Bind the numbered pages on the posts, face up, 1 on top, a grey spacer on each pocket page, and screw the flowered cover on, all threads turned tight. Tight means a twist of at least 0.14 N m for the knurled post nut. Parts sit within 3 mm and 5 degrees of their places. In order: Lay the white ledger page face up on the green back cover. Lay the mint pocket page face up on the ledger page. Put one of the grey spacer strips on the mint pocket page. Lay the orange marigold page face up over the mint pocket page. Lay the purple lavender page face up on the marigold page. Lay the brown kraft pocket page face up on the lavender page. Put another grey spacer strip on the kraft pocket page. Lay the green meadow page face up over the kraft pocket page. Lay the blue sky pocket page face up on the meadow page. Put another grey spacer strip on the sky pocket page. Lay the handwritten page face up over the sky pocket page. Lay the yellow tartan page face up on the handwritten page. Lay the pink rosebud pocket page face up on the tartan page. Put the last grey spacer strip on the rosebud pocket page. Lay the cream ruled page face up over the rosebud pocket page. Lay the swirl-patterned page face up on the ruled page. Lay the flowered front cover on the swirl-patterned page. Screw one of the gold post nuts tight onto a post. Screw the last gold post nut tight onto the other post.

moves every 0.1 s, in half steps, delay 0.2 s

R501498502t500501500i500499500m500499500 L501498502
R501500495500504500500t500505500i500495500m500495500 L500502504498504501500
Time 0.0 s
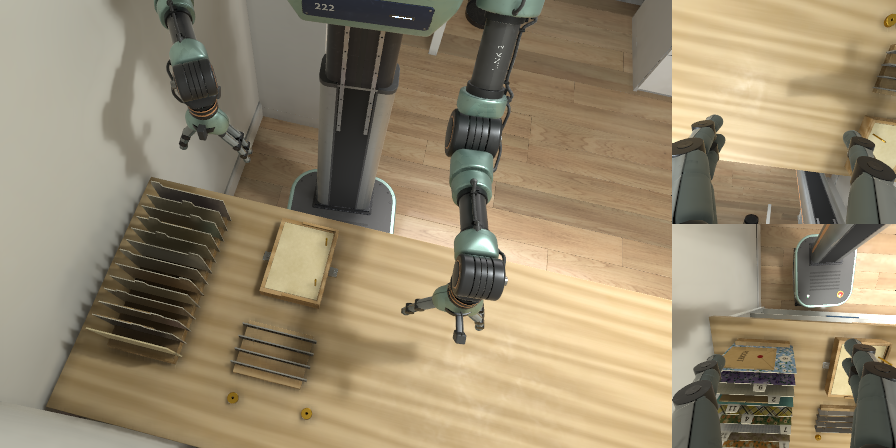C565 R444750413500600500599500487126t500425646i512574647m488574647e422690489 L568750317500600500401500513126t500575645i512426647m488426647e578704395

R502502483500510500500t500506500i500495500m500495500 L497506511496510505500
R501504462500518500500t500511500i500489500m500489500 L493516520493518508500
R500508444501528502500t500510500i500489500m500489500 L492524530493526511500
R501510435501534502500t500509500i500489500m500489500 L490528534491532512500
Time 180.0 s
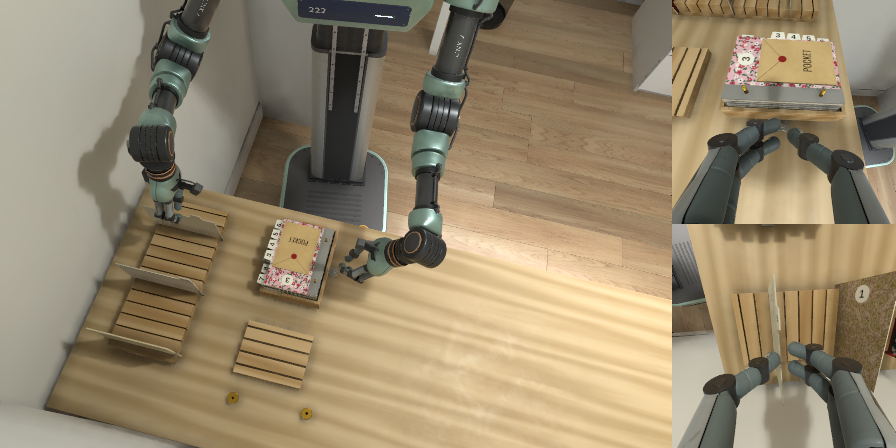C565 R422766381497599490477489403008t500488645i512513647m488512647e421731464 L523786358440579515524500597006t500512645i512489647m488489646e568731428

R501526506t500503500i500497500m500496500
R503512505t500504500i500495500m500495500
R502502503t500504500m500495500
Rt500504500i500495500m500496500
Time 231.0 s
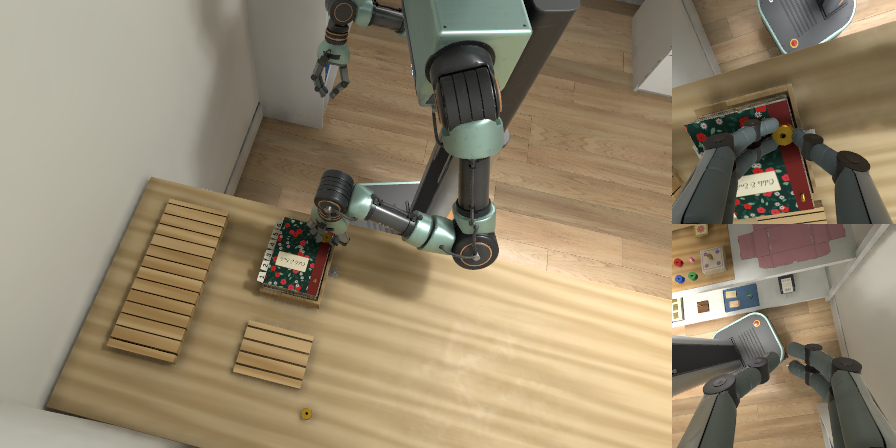C565 R510787487491592461407506535008t500487646i512512646m488512647e592751516 L509787375497600501579503439013t500517645i512486646m488486646e586746357

L497502499500616500500
L497502499500614500500
L497500502500612500500
L497502502500610500500
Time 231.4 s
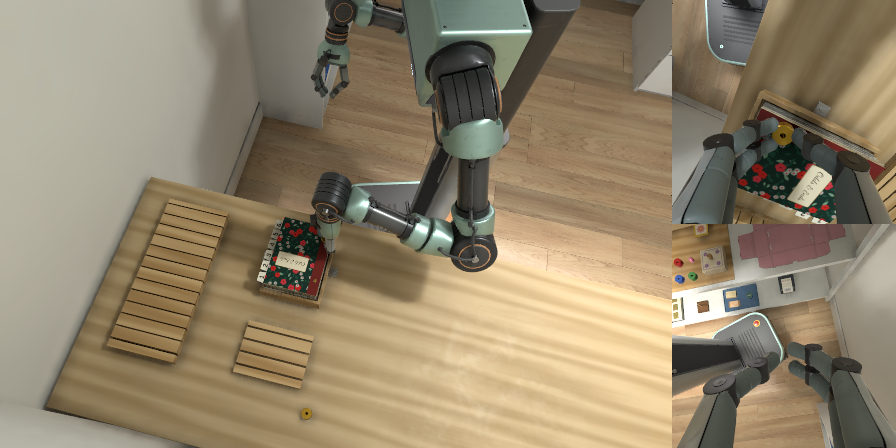C565 R510787487491592461407506535008t500487646i512512646m488512647e592751516 L509787375499600503507503400013t500516645i512486646m488486646e585746356

L497502502500612500500
L497500502500612500500
L497500502500610500500
L499502503498608501500t500486494i500510496m500510496
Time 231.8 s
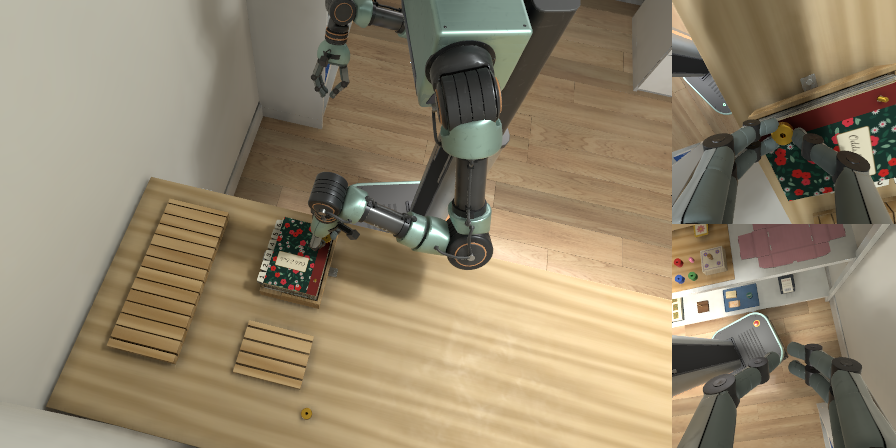C565 R510787487491592461407506535008t500487646i512512646m488512647e592751516 L509787375502600503432503427013t500516645i512486646m488486646e583748358

L499502503500578500500t500494498i500505499m500505499
L498502501500534500500t500501500i500501500m500501500
Lt500502500i500499500m500499500
Lt500503500i500498500m500498500
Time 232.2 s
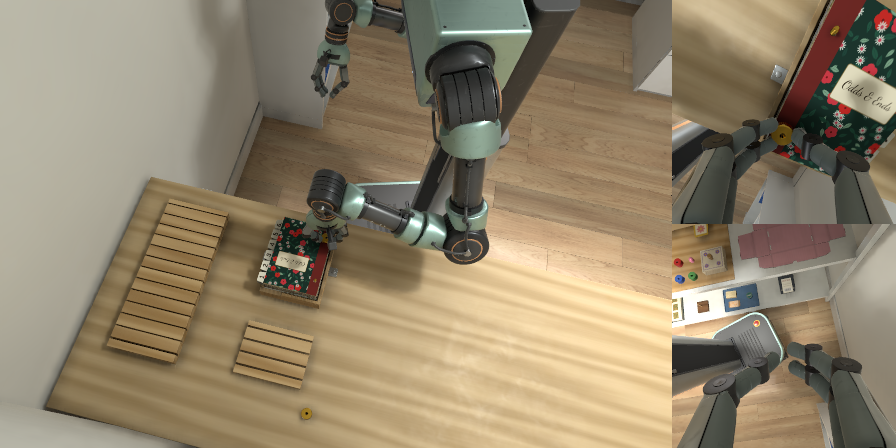C565 R510787487491592461407506535008t500487646i512512646m488512647e592751516 L509787375503600501401503489014t500516645i512485646m488486646e582750361

L500502500500480500500t500504500i500497500m500497500
L500500500501452502500t500503500
L502498499499422503500i500498499m500498499
L503498501498400501500
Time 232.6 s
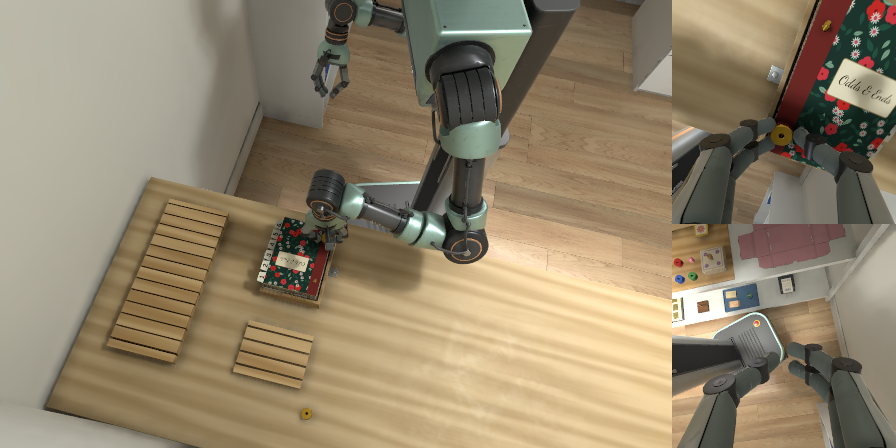C565 R510787487491592461407506535008t500487646i512512646m488512647e592751516 L508787375503600501401503489020t500520645i512482647m488482647e582750361

L503498501498388501500
L503498501498386501500i500499500m500499500
L503498501498384501500
L503498501500382500500t500501500i500499501m500499501
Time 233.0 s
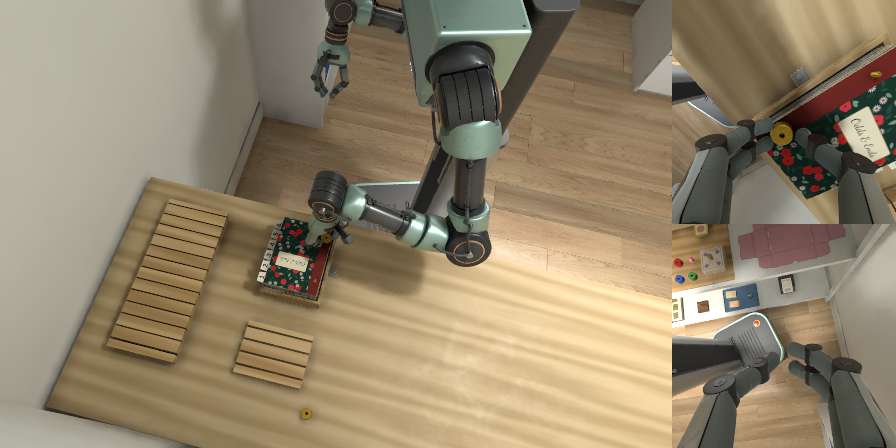C565 R510787487491592461407506535008t500487646i512512646m488512647e592751516 L508787375501600501430502429024t500521645i512480646m488481646e583748359

L503500501500384500500
L503500501499384498500
L504498502499386498500m500499500
L502498503500384500500
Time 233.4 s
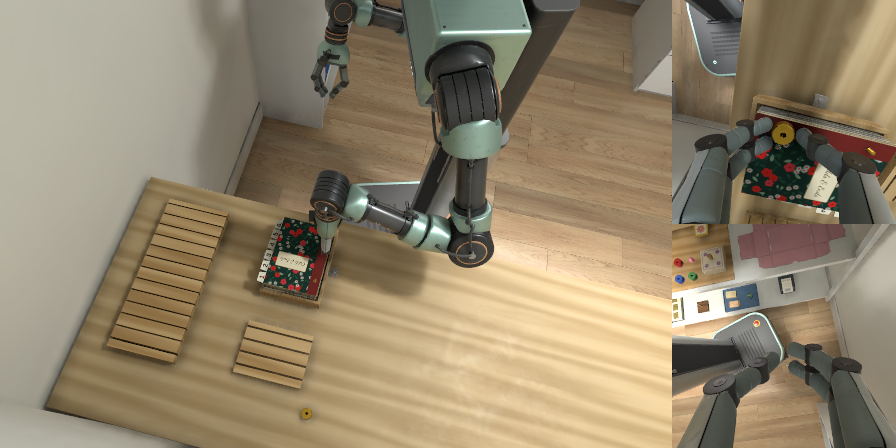C565 R510787487491592461407506535008t500487646i512512646m488512647e592751516 L509787375500600501507501400025t500522645i512479647m488480647e584748359

L501498502500382500500
L503498501500384500500
L503498501500384500500
L501500502500382500500
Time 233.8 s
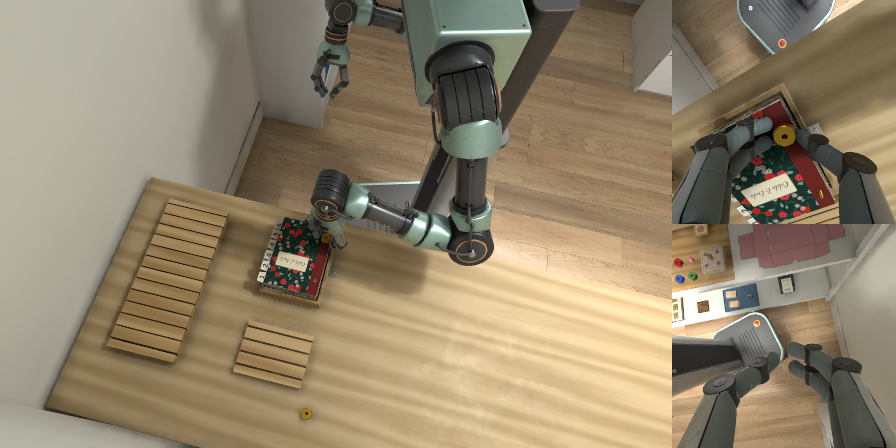C565 R510787487491592461407506535008t500487646i512512646m488512647e592751516 L509787375500600500578500438026t500522645i512479647m488479647e584748360

L501500502500382500500
L501498502500384500500
L501498502500386500500
L499498503500386500500
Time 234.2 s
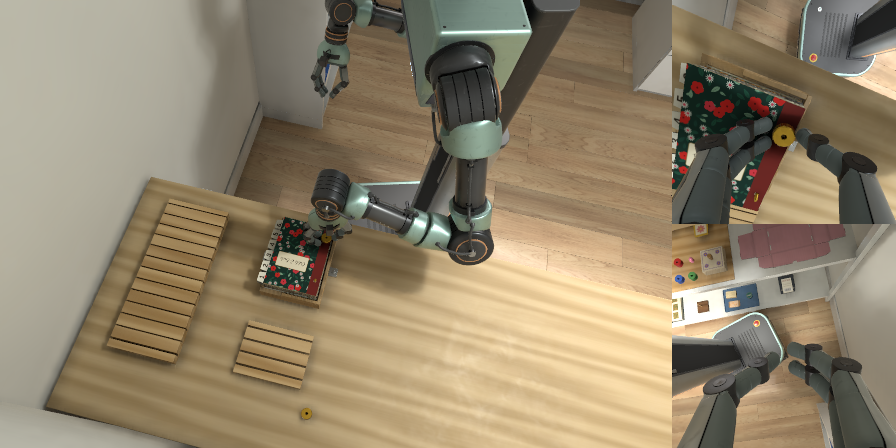C565 R510787487491592461407506535008t500487646i512512646m488512647e592751516 L509787375500600500598500519026t500522645i512479647m488479647e585749360

L499500503500384500500
L501498502500384500500
L500498500500384500500
L500498500500384500500
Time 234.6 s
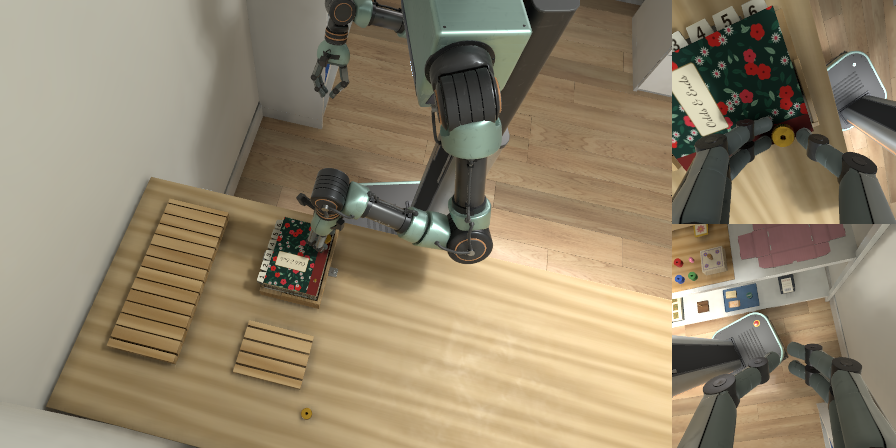C565 R510787487491592461407506535008t500487646i512512646m488512647e592751516 L509787375500600500552500585026t500522645i512479647m488479647e584749361

L500500500500382500500
L500498500500384500500t500499500i500502500m500502500
L500498500500384500500t500496500i500505500m500505500
L500498500500384500500i500505500m500505500
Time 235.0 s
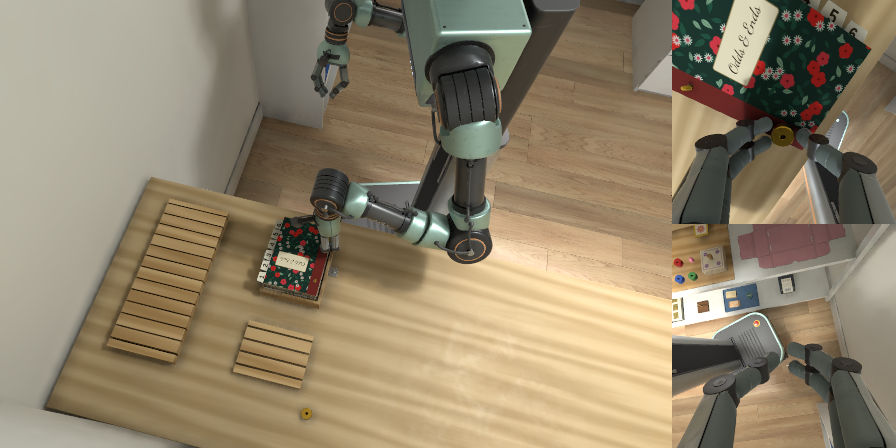C565 R510787487491592461407506535008t500487646i512512646m488512647e592751516 L509787375500600500471500596026t500522645i512479647m488479647e584749361

L500498500500418500500t500496500i500505500m500505500
Lt500496500i500505500m500505500
L501498502500492500500t500498500i500500499m500501500
Lt500496498i500504498m500504498
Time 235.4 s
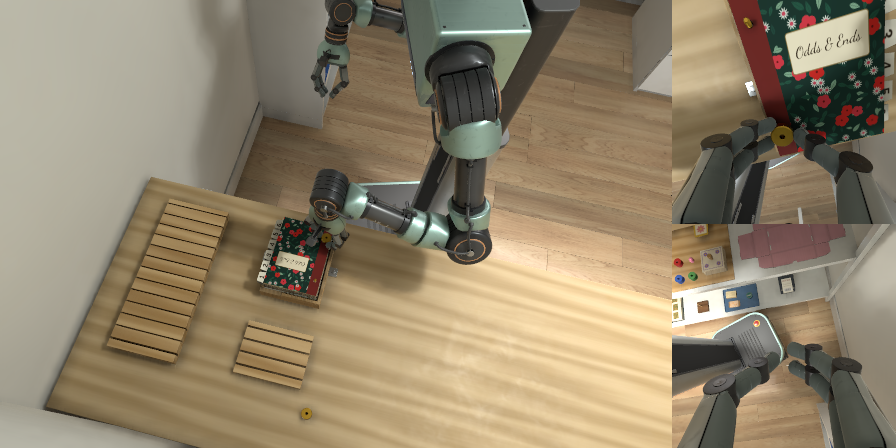C565 R510787487491592461407506535008t500487646i512512646m488512647e592751516 L509787375500600500413500549018t500518645i512484647m488483647e584749361

Lt500490496i500509497m500509497
Lt500485493i500513495m500513494
Lt500486494m500512495
L501498502t500490496i500509497m500509497
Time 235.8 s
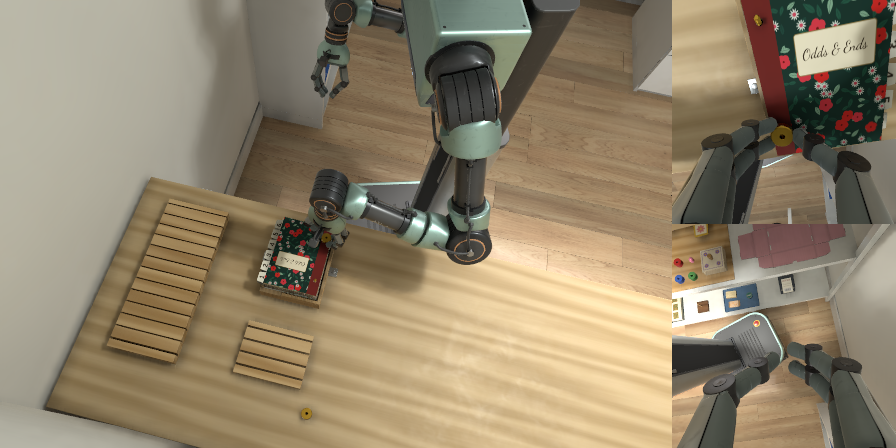C565 R510787487491592461407506535008t500487646i512512646m488512647e592751516 L509787375500600500411500546015t500517645i512485646m488484647e584749361

hold
L502496503i500508497
hold
hold
L501498502500528500500
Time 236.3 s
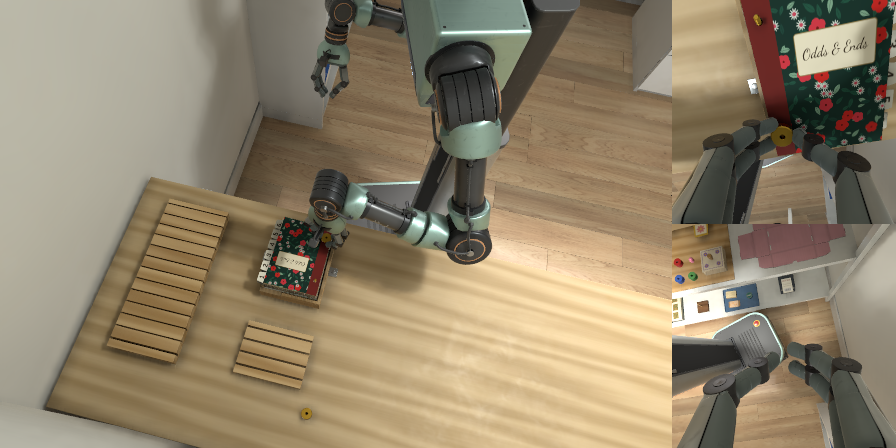C565 R510787487491592461407506535008t500487646i512512646m488512647e592751516 L509787375500600500411500546014t500516645i512485646m488485646e584749361

L501498502500558500500
L502496503498586501500
L502496503498606501500
L504498502500614500500
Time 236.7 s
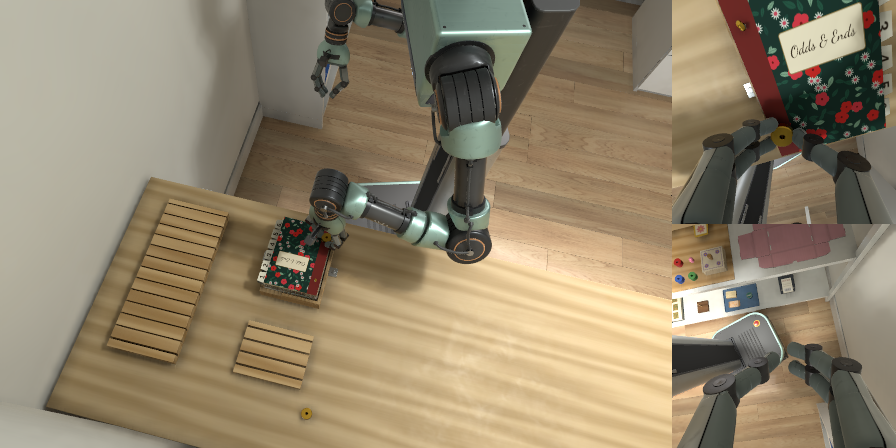C565 R510787487491592461407506535008t500487646i512512646m488512647e592751516 L509787375500600500418500558014t500516645i512485646m488485646e584749361

L503498501500618500500
L503496501500616500500
L503496501500616500500
L503498501500614500500
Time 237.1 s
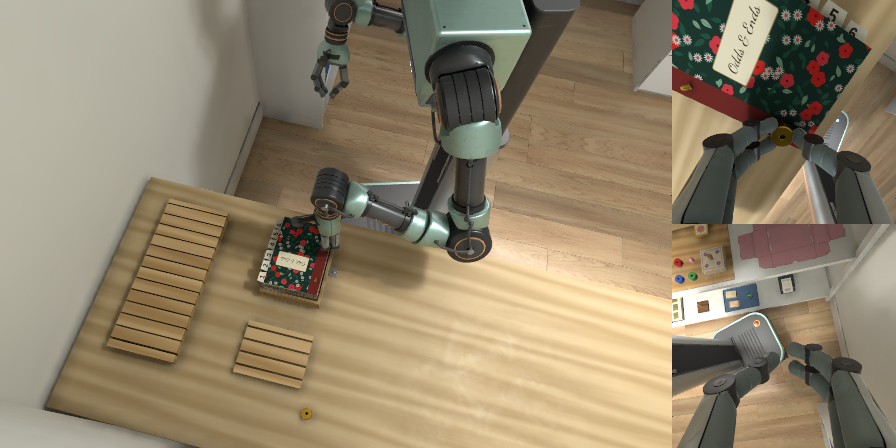C565 R510787487491592461407506535008t500487646i512512646m488512647e592751516 L509787376500600500491500600014t500516645i512486646m488485646e584750362

L503498501500618500500
L503496501500618500500
L502496499500616500500
L502498499500618500500
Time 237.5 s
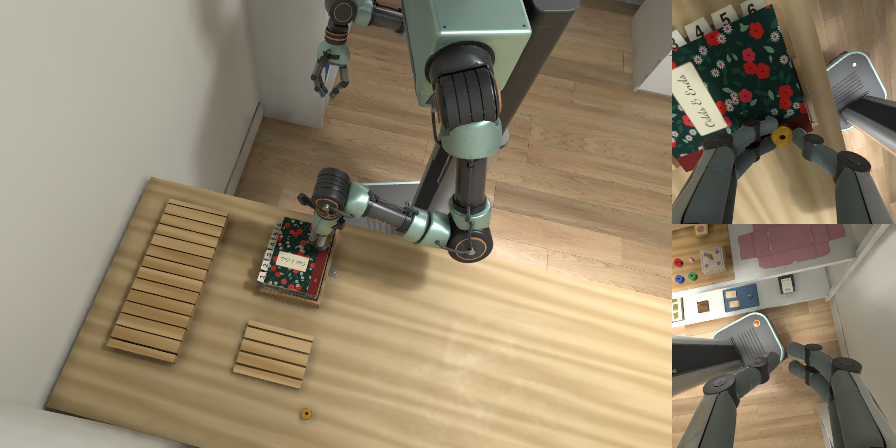C565 R510787487491592461407506535008t500487646i512512646m488512647e592751516 L509787376500600500569500573014t500516645i512486646m488485646e585749362

L502498499498618501500
L502496499498616501500
L500496500499614498500
L500496500499618498500
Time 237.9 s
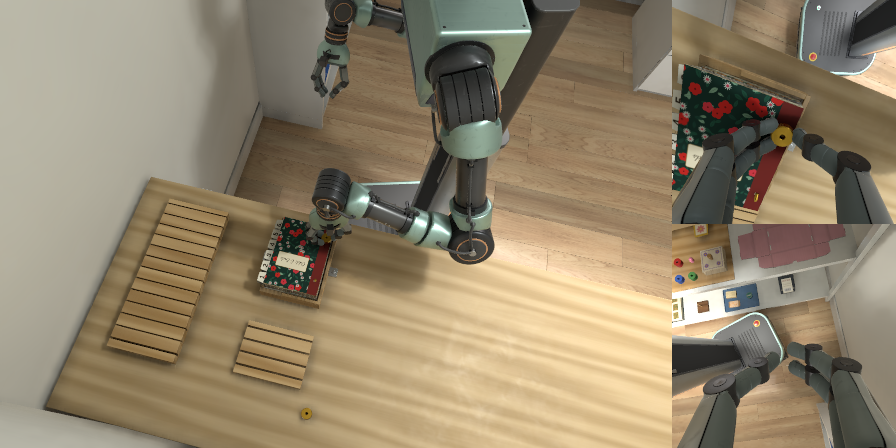C565 R510787487491592461407506535008t500487646i512512646m488512647e592751516 L510787375499600500600501496014t500516645i512486646m488485646e585749361

L500498500500618500500
L500498500500620500500
L500496500500616500500
L500496500500618500500
